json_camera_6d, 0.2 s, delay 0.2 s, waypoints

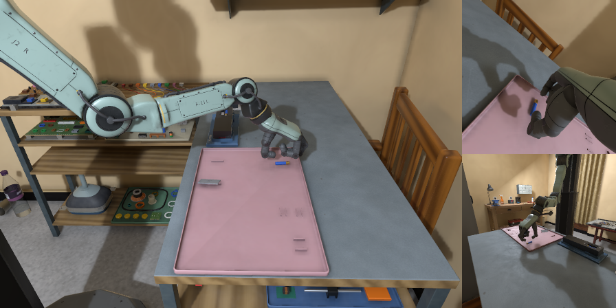R 161 14 985, 4 85 52, 100 -3 -4, 27, tips 22 25 128, 22 88 130, 8 53 90, -13 49 80. Camera 1359, -3 -85 -52
{"arm": {"position": [0.161, 0.014, 0.985], "rotation": [0.017, -0.525, 0.851, 0.999, -0.029, -0.038], "gripper": 0.027, "thumb": [0.022, 0.025, 0.128], "index": [0.022, 0.088, 0.130], "middle": [0.008, 0.053, 0.090], "ring": [-0.013, 0.049, 0.080]}}

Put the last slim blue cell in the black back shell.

{"arm": {"position": [0.161, 0.021, 0.990], "rotation": [0.004, -0.522, 0.853, 0.999, -0.036, -0.027], "gripper": 0.026, "thumb": [0.022, 0.025, 0.129], "index": [0.022, 0.088, 0.130], "middle": [0.008, 0.053, 0.090], "ring": [-0.013, 0.048, 0.079]}}
